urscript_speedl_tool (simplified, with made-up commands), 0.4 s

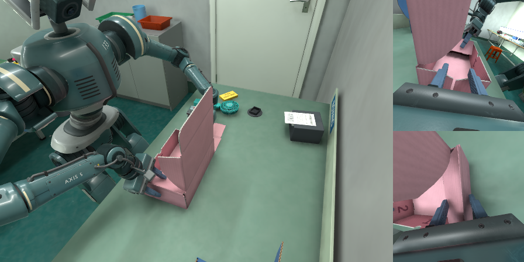R -157 612 435, 44 88 17, -25 30 -92, 49. L -51 589 653, -39 19 -90, -92 -1 40, 47. Base. Camera 676, -4 66 75, 100 6 0

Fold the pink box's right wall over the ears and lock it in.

right: speedl(in_tool([-0.022, 0.025, 0.038, -0.66, 0.01, 0.01]), a=5)
right: rq_move(182)
left: speedl(in_tool([0.000, 0.000, 0.000, 0.00, 0.00, 0.00]), a=5)
left: rq_move(146)
set_base([0.000, 0.000, 0.000])
